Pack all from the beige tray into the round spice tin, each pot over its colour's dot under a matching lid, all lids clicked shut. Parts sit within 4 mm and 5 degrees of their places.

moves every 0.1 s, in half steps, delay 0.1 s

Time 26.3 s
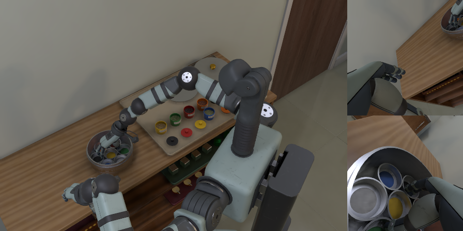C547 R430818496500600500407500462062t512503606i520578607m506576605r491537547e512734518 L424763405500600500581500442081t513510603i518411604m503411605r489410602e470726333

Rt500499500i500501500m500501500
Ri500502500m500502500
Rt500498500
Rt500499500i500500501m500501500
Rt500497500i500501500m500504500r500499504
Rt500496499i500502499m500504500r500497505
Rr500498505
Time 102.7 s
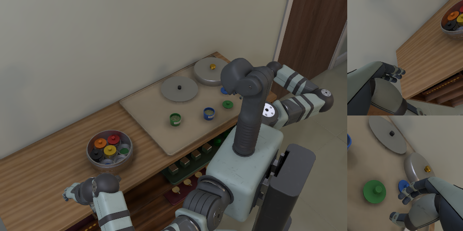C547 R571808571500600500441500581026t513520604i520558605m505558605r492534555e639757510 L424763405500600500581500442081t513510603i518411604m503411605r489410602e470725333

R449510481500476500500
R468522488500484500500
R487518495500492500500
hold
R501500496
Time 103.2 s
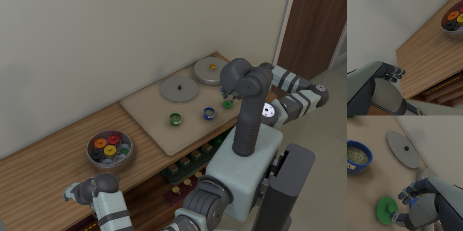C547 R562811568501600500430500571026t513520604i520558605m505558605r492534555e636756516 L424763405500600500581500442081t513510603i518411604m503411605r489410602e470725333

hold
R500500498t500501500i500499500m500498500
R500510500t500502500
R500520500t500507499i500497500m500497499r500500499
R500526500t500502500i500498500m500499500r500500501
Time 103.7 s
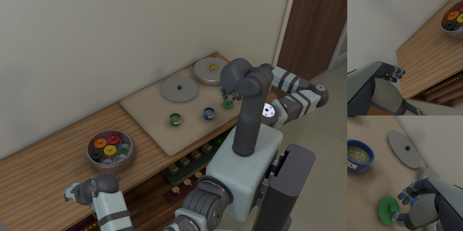C547 R562813568500600500430500571024t513521604i520557605m505557605r492534555e636756516 L424763405500600500581500442081t513510603i518411604m503411605r489410602e470725333

R502524499t500503500m500498500r500500499
R502514499t500498500m500501500r500500501
Rt500499500
Rm500501500
Ri500499500m500498500
Rt500503500i500495500m500496500
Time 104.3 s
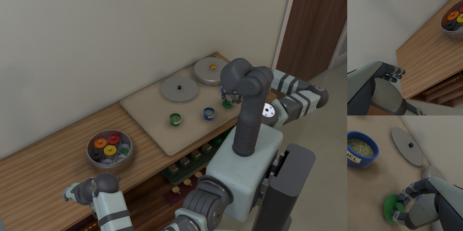C547 R561817568500600500430500571021t513523604i520556605m505556605r492534556e636757516 L424763405500600500581500442081t513510603i518411604m503411605r489410602e470725333

Rm500495500
Rt500503500i500495500m500495500
Rt500503500i500495500m500495500
Ri500495500m500495500
Rt500503500i500495500m500495500
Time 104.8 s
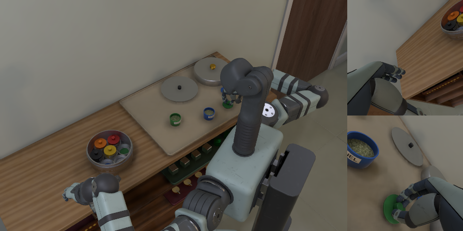C547 R562817568500600500430500571012t513526604i520550605m505550605r492534556e636757516 L424763405500600500581500442081t513510603i518411604m503411605r489410602e470725333

Rt499500500i500499500m500499500r500500499
Rt500505499i499498499m500499499
Rt501509497i499497498m500497497r500500497
R500496498t501511497i499495498m500495498
R500472498500496500500m500495498
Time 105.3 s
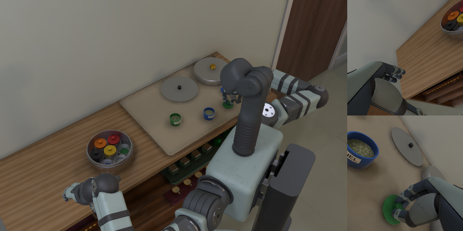C547 R561817568500600500430500571009t513527604i520548605m505548605r492534555e636757516 L424763405500600500581500442081t513510603i518411604m503411605r489410602e470725333

R499446498500492500500t501510497i499494498r500500498
R487424493500488500500m499494497r500500498
R471418485500484500500r500500498
R441442473500476500500
R414472463500470500500m500495498r500500498
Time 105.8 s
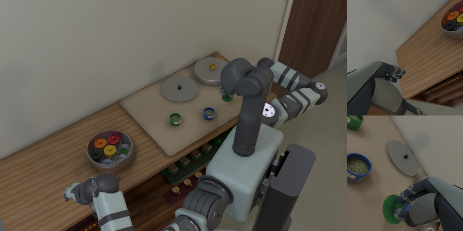C547 R558802567500600500424500565007t513528604i520547605m505548605r492534551e634754518 L424763405500600500581500442081t513510603i518411604m503411605r489410602e470725333

R403492460500468500500
R401498457500470500500
R402500455500472502500r500501498
R402498455500474502500
R404498456500476500500
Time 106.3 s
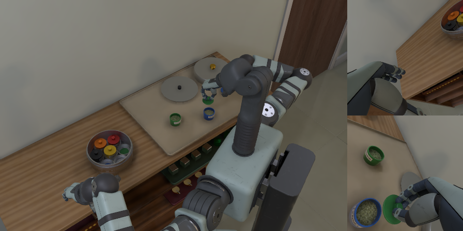C547 R533799557500600500409500541007t513528604i520547605m505548605r492534549e621749534 L424763405500600500581500442081t513510603i518411604m503411605r489410602e470725333

R403498458500478500500
R403500458500480502500r500501499
R405500458500482502500
R422498465500486500500
R443498472500492500500
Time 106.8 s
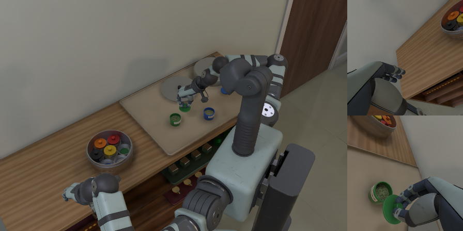C547 R506799546500600500403500523007t513528604i520547605m505548605r492535547e597742547 L424763405500600500581500442081t513510603i518411604m503411605r489410602e470725333

R469498482500496502500
hold
hold
hold
hold
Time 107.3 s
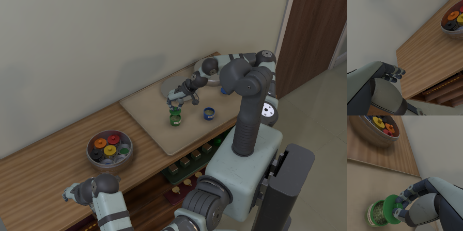C547 R498799542500600500402500519007t513528604i520547605m505548605r492536547e589741550 L424763405500600500581500442081t513510603i518411604m503411605r489410602e470725333

R500500500
R500508500
R500524498
R502534499
R502536499
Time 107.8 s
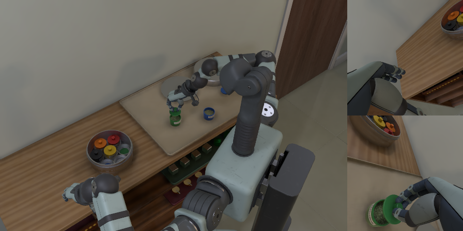C547 R498802542500600500402500519007t513528604i520547605m505548605r492536547e588741550 L424763405500600500581500442081t513510603i518411604m503411605r489410602e470725333

R502530499
R500522498
R500520498
R502522499
R502518500
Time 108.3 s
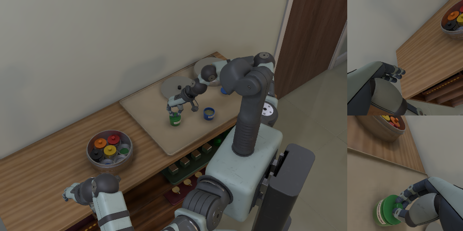C547 R498809542500600500402500519007t513528604i520547605m505548605r492536547e588743550 L424763405500600500581500442081t513510603i518411604m503411605r489410602e470725333

R504518501
hold
hold
Ri499497499m500497499
R504506499
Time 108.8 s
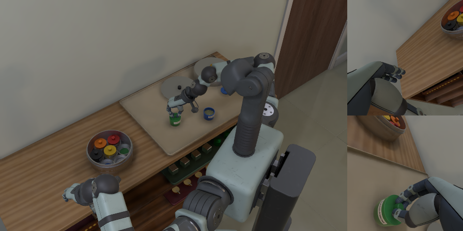C547 R498810542499600500402499519007t513527604i520546605m505547604r492536547e588744550 L424763405500600500581500442081t513510603i518411604m503411605r489410602e470725333

R504492499
R502472500
R502448500500498500500e504490499
R498426493500496500500e492484500
R486414482500494500500
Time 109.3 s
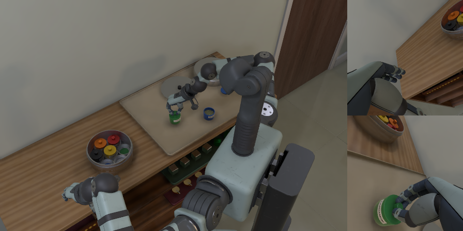C547 R498805542500600500402500518008t513528604i520547605m505548605r492536547e588742550 L424763405500600500581500442081t513510603i518411604m503411605r489410602e470725333

R462426468500492500500
R436458451500492498500
R418486439500492498500
R413496434500490500500
R415498434500488502500e398488488
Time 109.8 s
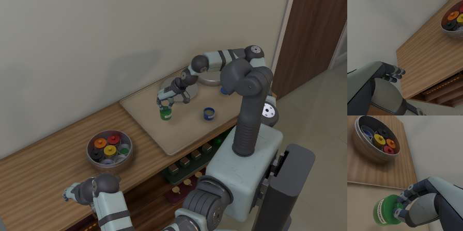C547 R485790532501600500401501511008t513528604i520547605m505548605r492536547e573735551 L424763405500600500581500442081t513510603i518411604m503411605r489410602e470725333

R417498435500490502500e399494482
R419498435500492500500e399494473
R417498436502492500500
R415500436500492502500
R417498436500494502500
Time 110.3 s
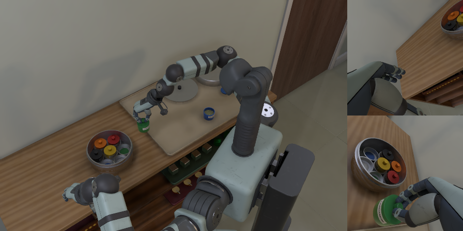C547 R462790515501600500400501502008t513528604i520547605m505548605r492536547e546731544 L424763405500600500581500442081t513510603i518411604m503411605r489410602e470726333

R427498443500494500500
R442498453
R464498471500498502500e460508472
R486498488
hold
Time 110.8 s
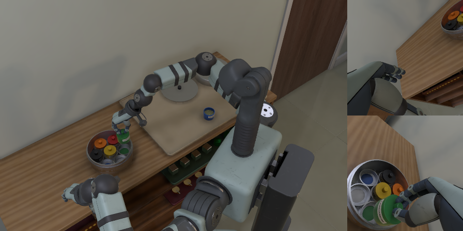C547 R443790501501600500400501498008t513528604i520547605m505548605r492536547e527730533 L424763405500600500581500442081t513510603i518411604m503411605r489410602e470726333

hold
hold
hold
hold
hold
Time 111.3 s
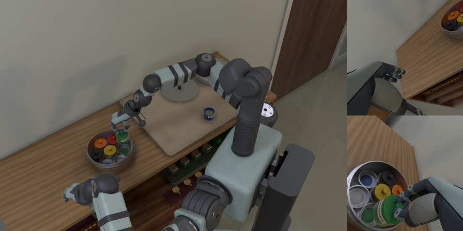C547 R443790501500600500400500498008t513528604i520547605m505548605r492536547e527731533 L424763405500600500581500442081t513510603i518411604m503411605r489410602e470726333

R506498501
hold
R504498501
hold
R502504499
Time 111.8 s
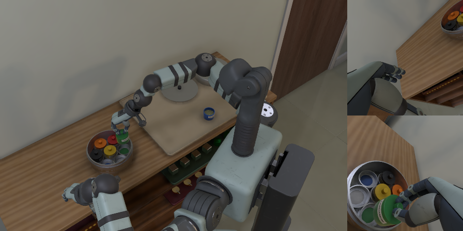C547 R443790501500600500400500498008t513528604i520547605m505548605r492536547e527731533 L424763405500600500581500442081t513510603i518411604m503411605r489410602e470726333

R502526499
R500550498
R500562498
R502560499
R504544501
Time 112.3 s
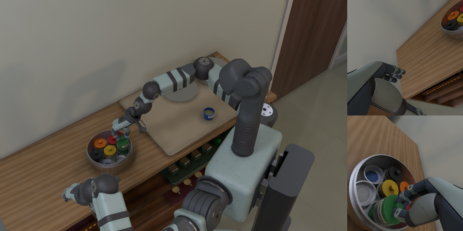C547 R443801501500600500400500498008t513528604i520547605m505548605r492536547e526735533 L424763405500600500581500442081t513510603i518411604m503411605r489410602e470726333

R504528501
R504524501
R502522500
R502512500
hold
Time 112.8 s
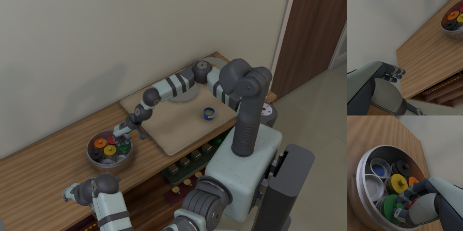C547 R443809501500600500400500498008t513528604i520547605m505548605r492536547e525740534 L424763405500600500581500442081t513510603i518411604m503411605r489410602e470726333

hold
hold
Rt500505498i500498499m500498499
Rt500501500i500500501m500499500
Rt500499500i500501500m500501500
hold
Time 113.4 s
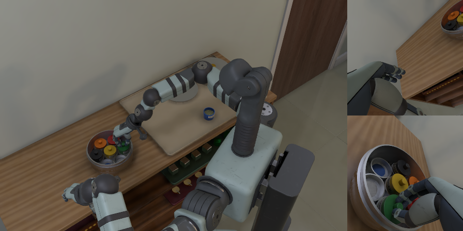C547 R443809501500600500400500498009t513526604i520548606m506548605r492536547e525741534 L424763405500600500581500442081t513510603i518411604m503411605r489410602e470726333

Rt500499500i500501499m500502500
Ri500502500m500502500
Rt500497500i500504500m500504500
Rt500496500
Rt500497500
Rt500499500i500503500m500503500r500499504
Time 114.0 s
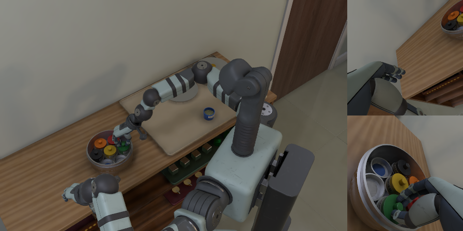C547 R443810501500600500400500498016t513523604i520552605m505552605r492536547e525741534 L424763405500600500581500442081t513510603i518411604m503411605r489410602e470726333

Rt499501500i500503500r500498505
Rt499502500r500498506
R502490500r500499505
R502478500t500501500e502498500
R506464501500502500500t500497500i500504500m500504500
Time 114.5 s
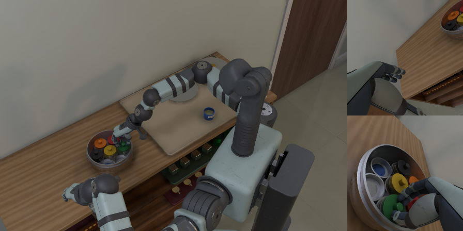C547 R443809501500600500400500498019t513523604i520555605m506555605r492533553e525740534 L424763405500600500581500442081t513510603i518411604m503411605r489410602e470726333

R515450508500504500500
R533450525500508500500i500503500
R561466546500510500500
R579480563500512500500
R588490569500514500500e583502547
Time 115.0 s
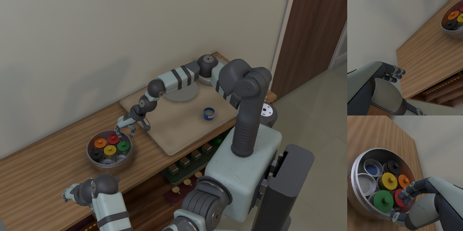C547 R450799506500600500400500503026t512521604i520559605m506559605r492534555e532735538 L424763405500600500581500442081t513510603i518411604m503411605r489410602e470726333

R591498567500514500500
R587500566500514500500
R587500566500516498500
R587500566500518498500
R589498567500520500500
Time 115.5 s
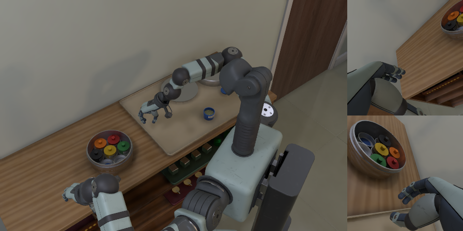C547 R473798524500600500401500516026t512521604i520559605m506559605r492534555e557735549 L424763405500600500581500442081t513510603i518411604m503411605r489410602e470726333

R589498567500518500500e597518509
R589500567500518500500
R587500566500520500500
R585498566500520500500
R587498566500522498500
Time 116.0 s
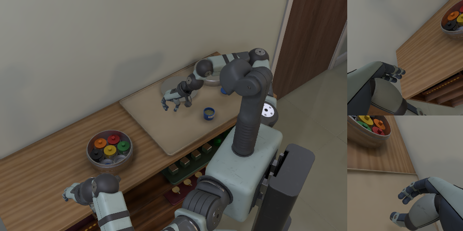C547 R496798542499600500406500534026t512521604i520559605m506559605r492534555e584739550 L424763405500600500581500442081t513510603i518411604m503411605r489410602e470726333

R587498564500524498500
R585500564500526500500
R587500566500528500500
R587498566500528500500
R587498566500530500500
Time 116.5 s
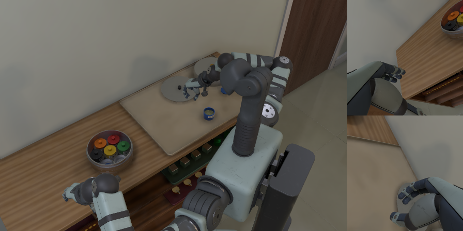C547 R519798560500600500416500554026t512521604i520559605m506559605r492534555e606745544 L424763405500600500581500442081t513510603i518411604m503411605r489410602e470725333

R587500566502532499500
R587498564502532499500
R585498564500532500500e538510472
R585500566500532500500e531504475
R587504566500530498500
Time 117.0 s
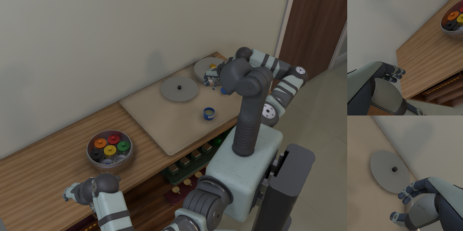C547 R542798578500600500435500576026t512521604i520559605m506559605r492534555e620750535 L424763405500600500581500442081t513510603i518411604m503411605r489410602e470725333

R582518561502528500500
R570540552502526500500
R549556537500520498500
R523560516500512500500
R506548501500506500500
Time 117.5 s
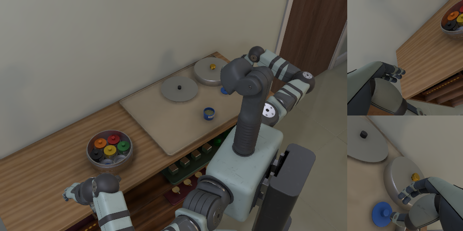C547 R561806593500600500455500590026t512521604i520559605m506559605r492534555e625752530 L424763405500600500581500442081t513510603i518411604m503411605r489410602e470725333

hold
hold
hold
hold
R500500498
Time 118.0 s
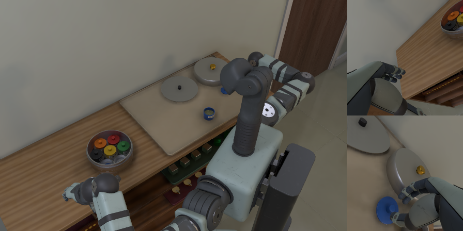C547 R562812593500600500458500591026t512521604i520559605m506559605r492534555e625752530 L424763405500600500581500442081t513510603i518411604m503411605r489410602e470725333

R500502498t500501500i500498500m500499500
R500510498t500502500i500499500
R500518498t501507499i500497499m500497499r500500499
R500522498t500499500i500499500m499500500r500500501
R501520496t500503500i500498500m500498500r500501500
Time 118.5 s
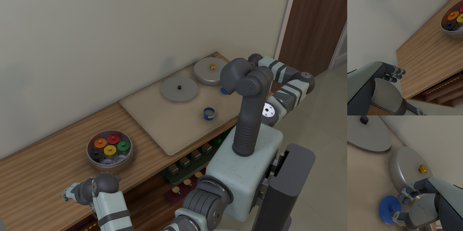C547 R562815593500600500458500591020t513524604i520557605m506557605r492534555e625752530 L424763405500600500581500442081t513510603i518411604m503411605r489410602e470725333

R500512498t500498501i500500501m500500501r500500501
Rt500501500m500499500
R500498498t500499500
Rt500501500i500497500m500498500
Rt500504500i500494499m500496500
Ri500493499m500496500
